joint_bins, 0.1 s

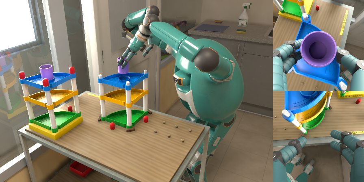R joints 120 66 -41 129 101 -94 152, 382 -66 322, 48 32 -82, 57 -82 1, 45, tips 0 -32 146, 12 31 147, -12 31 146. L joints 129 67 -67 104 -78 78 -58, 517 65 332, 44 -36 -82, -63 -77 0, 47, tips 0 33 145, 12 -32 147, -12 -31 147. Torso joints 426. Base. Camera 891 1166 759, -33 -83 -45, -93 38 -2

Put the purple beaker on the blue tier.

128 128 128 128 128 128 128 93 128 128 128 128 128 128 128 128 128 127 128 127 128 128 129 128 65 128 128 128 128 128 128 128 128 128 128 128 128 128
